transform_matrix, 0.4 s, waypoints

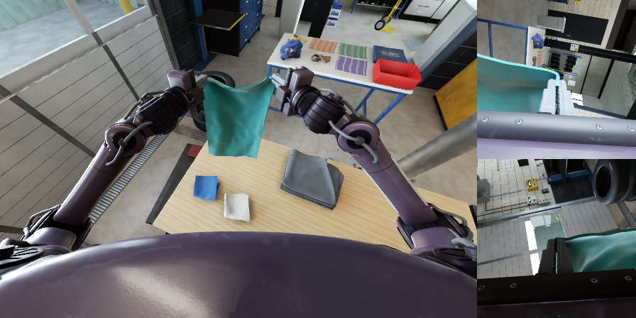R 586 -115 1353, 92 35 -17, -19 3 -98, 2. L 586 107 1349, 92 -34 -17, 19 1 98, 3. Base. Head 0 58. Camera 124 0 1638, 53 0 -85, 0 -100 0
right matrix: 0.338 -0.187 0.923 0.586 -0.937 0.026 0.348 -0.115 -0.089 -0.982 -0.167 1.353; gripper: 0.002
left matrix: 0.333 0.186 0.924 0.586 0.940 0.010 -0.341 0.107 -0.072 0.983 -0.172 1.349; gripper: 0.003
base: 0.000 0.000 0.000
head: 0.001 1.011

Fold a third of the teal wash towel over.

right matrix: 0.340 -0.173 0.924 0.586 -0.939 -0.001 0.345 -0.115 -0.059 -0.985 -0.162 1.352; gripper: 0.000
left matrix: 0.325 0.174 0.930 0.586 0.944 -0.003 -0.329 0.107 -0.055 0.985 -0.165 1.351; gripper: 0.000
